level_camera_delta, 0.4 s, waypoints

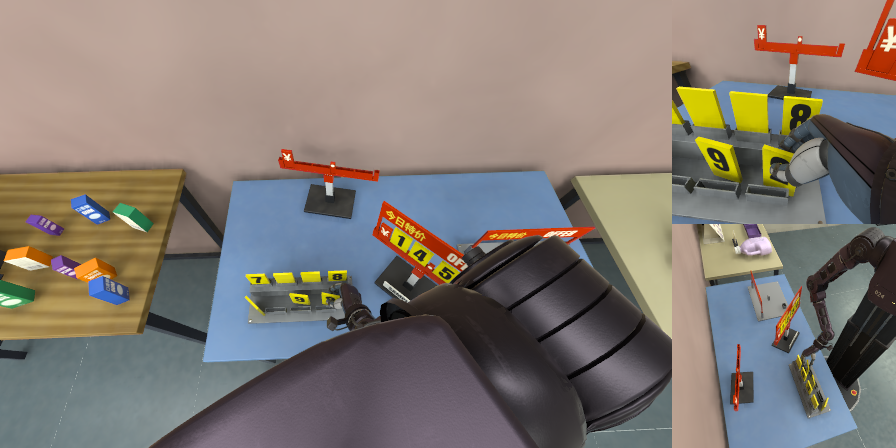R -16 781 201, -58 81 12, 21 0 98, 7, tips 13 31 104, 18 51 105, 3 50 106, -10 59 103, -23 60 92. Base. Camera 854, 0 87 48, 100 0 0

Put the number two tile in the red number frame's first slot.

R500500500500500500493t500504500i500493500m500492499r500500500l500500500 B500500500
